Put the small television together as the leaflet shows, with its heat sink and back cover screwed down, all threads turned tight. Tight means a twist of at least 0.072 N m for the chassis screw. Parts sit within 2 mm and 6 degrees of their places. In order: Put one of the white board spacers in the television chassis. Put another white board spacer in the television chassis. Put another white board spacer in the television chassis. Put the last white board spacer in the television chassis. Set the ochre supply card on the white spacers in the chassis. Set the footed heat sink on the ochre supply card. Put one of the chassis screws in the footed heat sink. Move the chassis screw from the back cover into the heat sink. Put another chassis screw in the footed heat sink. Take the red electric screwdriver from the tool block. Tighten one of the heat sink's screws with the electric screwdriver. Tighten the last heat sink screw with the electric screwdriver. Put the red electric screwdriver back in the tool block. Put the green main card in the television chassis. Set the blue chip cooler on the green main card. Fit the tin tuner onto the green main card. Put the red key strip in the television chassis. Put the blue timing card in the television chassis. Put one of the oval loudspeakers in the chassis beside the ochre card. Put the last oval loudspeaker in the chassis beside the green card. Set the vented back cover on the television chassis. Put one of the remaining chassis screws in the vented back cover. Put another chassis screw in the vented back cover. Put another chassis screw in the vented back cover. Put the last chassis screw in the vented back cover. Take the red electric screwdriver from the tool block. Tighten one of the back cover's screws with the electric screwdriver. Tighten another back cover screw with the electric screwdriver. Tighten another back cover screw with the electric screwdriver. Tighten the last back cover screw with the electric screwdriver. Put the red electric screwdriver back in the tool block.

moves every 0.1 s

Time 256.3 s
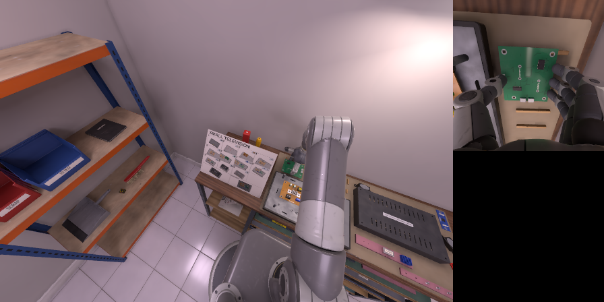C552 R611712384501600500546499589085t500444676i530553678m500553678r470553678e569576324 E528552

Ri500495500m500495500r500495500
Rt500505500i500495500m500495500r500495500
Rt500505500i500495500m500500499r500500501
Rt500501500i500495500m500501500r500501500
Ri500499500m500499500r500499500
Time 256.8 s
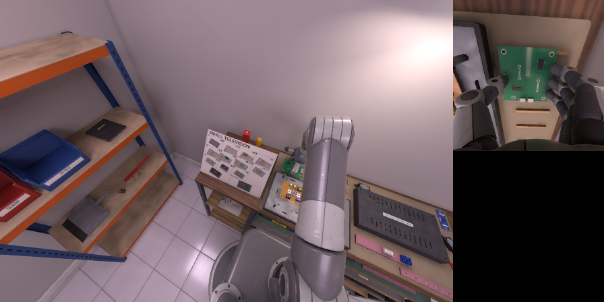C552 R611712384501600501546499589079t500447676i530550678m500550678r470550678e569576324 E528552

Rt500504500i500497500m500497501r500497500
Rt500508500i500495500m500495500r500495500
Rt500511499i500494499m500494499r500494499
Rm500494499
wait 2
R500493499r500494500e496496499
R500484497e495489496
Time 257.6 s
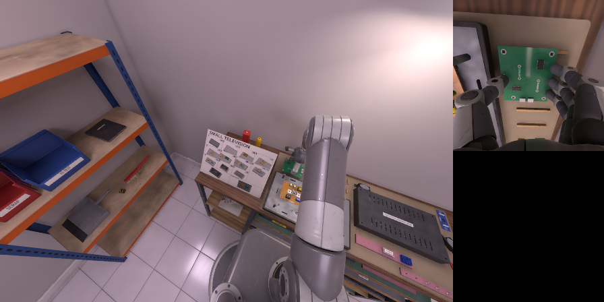C552 R611710384500600500546500589079t500448676i530550678m500550678r470550678e569575324 E528552

R504475489e498479489
R509470478e501472483
R515471464e504468478
R518475453
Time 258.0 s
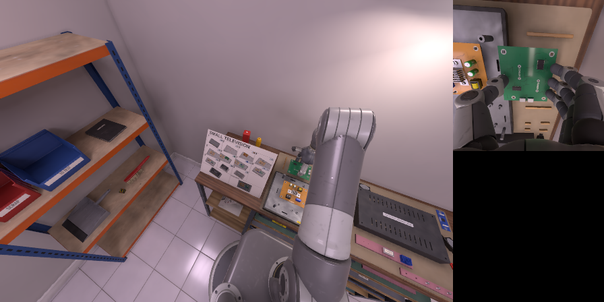C552 R616698372501600501546499589079t500448676i530550678m500550678r470550678e569563317 E528552

R521483446
R523490442
R523497441
R522501442
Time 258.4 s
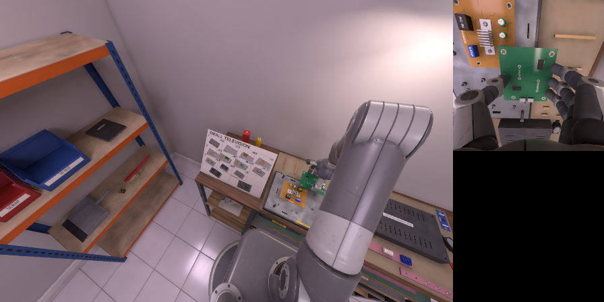C552 R625694346501600501546499589079t500448676i530550678m500550678r470550678e575551305 E528552

R520505447
R519507452
R516509459
R513511466
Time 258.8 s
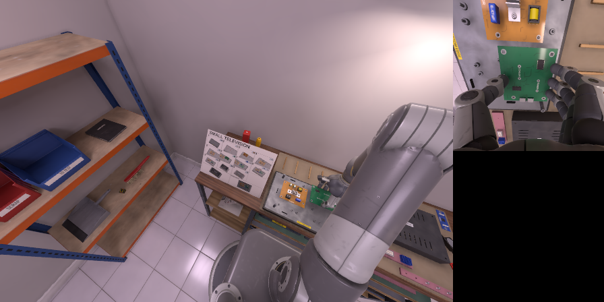C552 R632697328500600501546499589079t500448676i530550678m500550678r470550678e583548296 E528552

R510511474
R507509481
R503505489
R501501497
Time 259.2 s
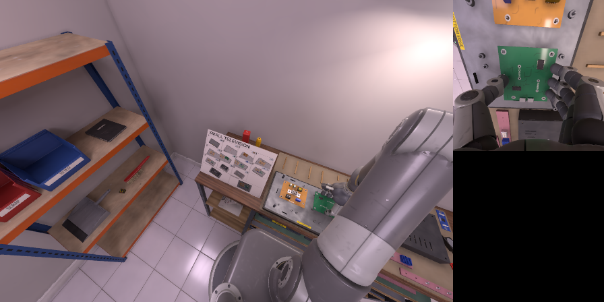C552 R635701319500600501546499589079t500448676i530550678m500550678r470550678e588549294 E528552

hold
hold
hold
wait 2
R500501500
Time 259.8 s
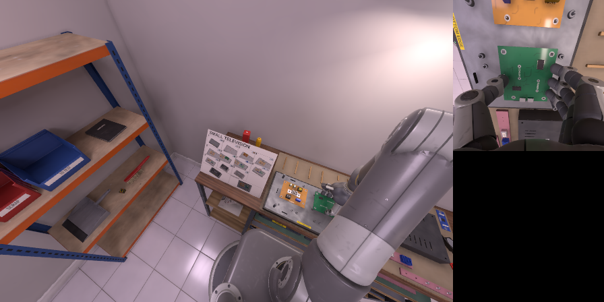C552 R635701319500600500546500589079t500448676i530550678m500550678r470550678e588549294 E528552

R501503501
R501504501
R501505500
R500505500
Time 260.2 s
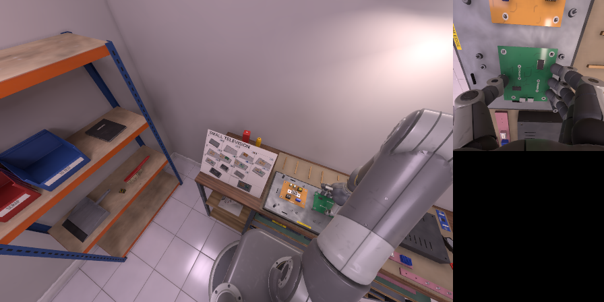C552 R636703319500600500546500589079t500448676i530550678m500550678r470550678e589550294 E528552

R500505500
R500505500
R500505500
R500505500
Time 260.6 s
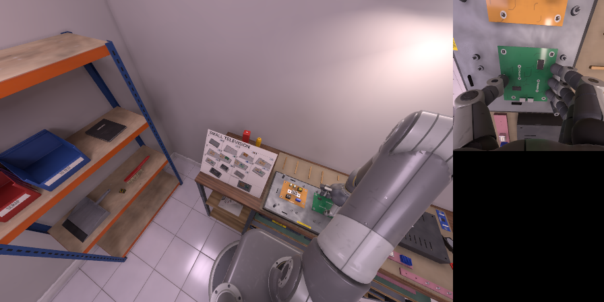C552 R636705320500600500546500589079t500448676i530550678m500550678r470550678e590552295 E528552

R500504500
R500502500
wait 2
Rt500509499i500495500m500495500r500495500
Rt500503500i500499500m500499500r500499500
Rt500496500i500505500m500505500r500505500
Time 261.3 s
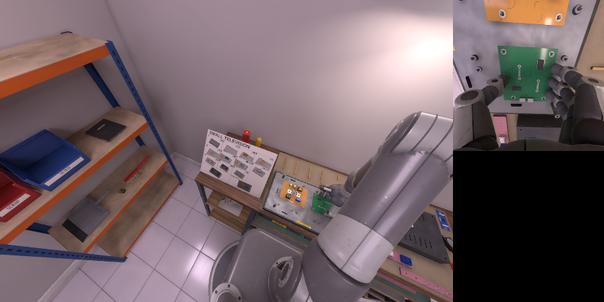C552 R636706320501600500546499589079t500448676i530550678m500550678r470550678e591552296 E528552

Rt500492500i500508500m500508500r500508500
Rt500491500i500508500m500508500r500509500
Rt500492500r500505500
Rt500494500
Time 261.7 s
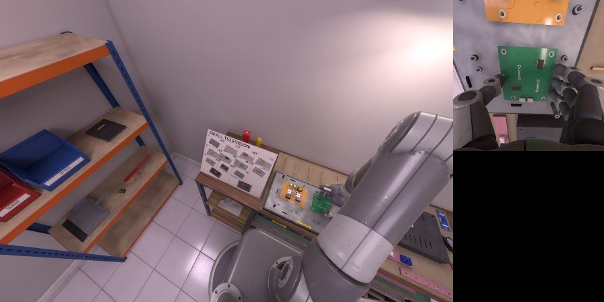C552 R636706320500600500546500589095t500440676i530558678m500558678r470558678e591552296 E528552

hold
Rt500497499
hold
Rt500501500
Rt500503500
hold
R500495499
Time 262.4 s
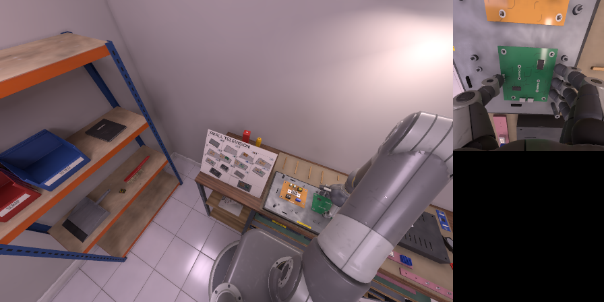C552 R636707320500600500546500589096t500438676i530558678m500558678r470558678e591552296 E528552

R500485499
R503480497
R510485491
R513492490
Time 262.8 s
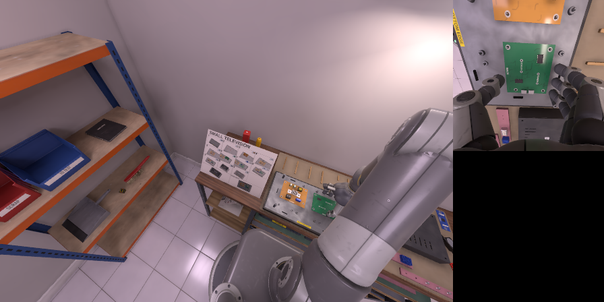C552 R638700318501600500546499589095t500439676i530558678m500558678r470558678e589548292 E528552

R508497494
R501499499
hold
hold
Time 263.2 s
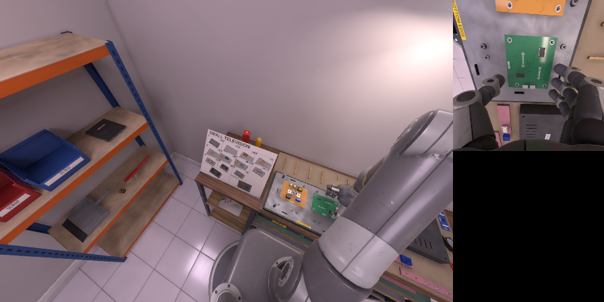C552 R640699316500600500546500589095t500439676i530558678m500558678r470558678e590548291 E528552

Rt500499501i500503500m500501501r500503500
Rt500492503i500519500m500508502r500517500
Rt500480503i500537496m500520502r500535496
Rt500472500i500550488m500525500r500550487
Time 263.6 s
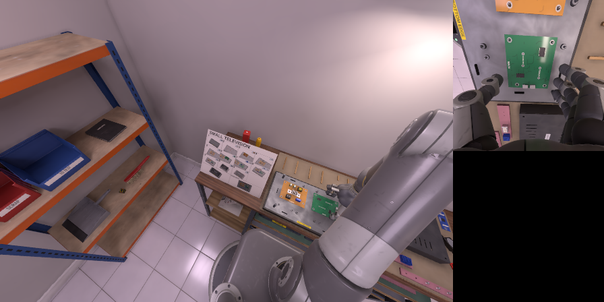C552 R639699316500600500546500589111t500432678i530575678m500566680r470573679e590548291 E528552

Rt500474498i500542485m500524498r500545484
Rt500484498i500528485r500529486
Rt500493498i500514490r500513491
Ri500510492r500509493
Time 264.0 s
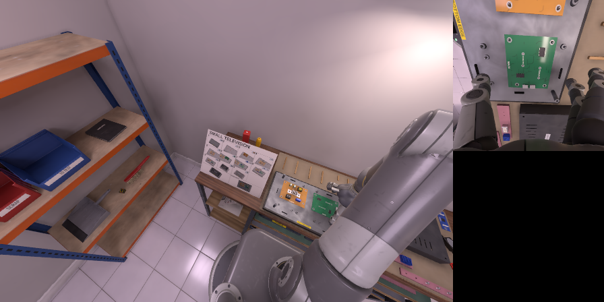C552 R639699316500600500546500589152t500408677i530618662m500590678r470618663e590548291 E528552

hold
R502499498t500506499m500492500
R505497495500498500500t500511500m500488500
R509495492500496499500t500511500i500501499m500489500e501498495
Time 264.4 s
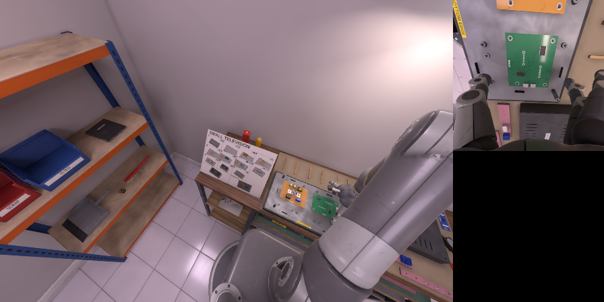C552 R640699315500600500545500589146t500413676i530624657m500583679r470625657e590548290 E528552

R512494490501494499500t500510499m500489499e503497493
R513493488501493500500t500508499m500489499
R515493486501492500500t500507500m500489500
R518493484500490500500t500507500m500488500
